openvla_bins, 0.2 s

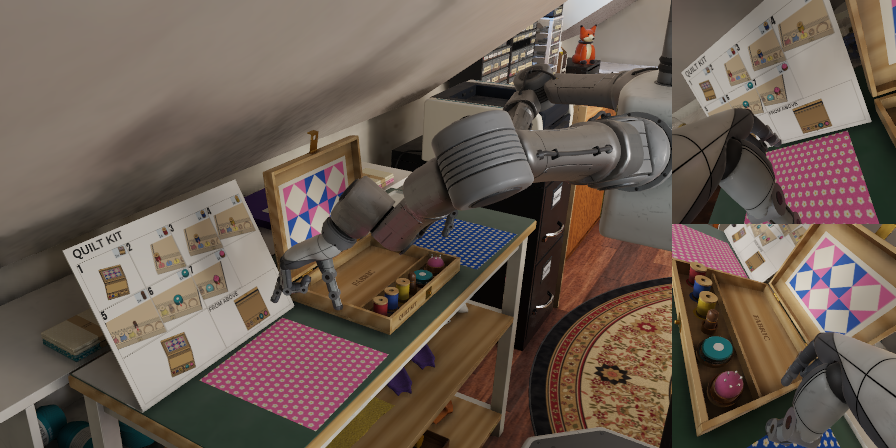R 234 20 1598, 0 92 40, -100 3 -8, 28, tips 13 19 134, 16 81 136, 7 46 77, -11 44 68. L -56 140 1230, 0 92 40, 99 6 -15, 73, tips 9 10 133, 17 -111 135, 7 -47 81, -11 -43 72. Base. Camera 738, 0 -92 -40

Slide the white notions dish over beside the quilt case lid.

129 114 164 128 142 134 67 128 129 128 128 128 128 128 128 128 128 128 129 128 128 128 128 128 128 179 128 128 128 128 128 128 128 128 128 128 128 128 128 128 128
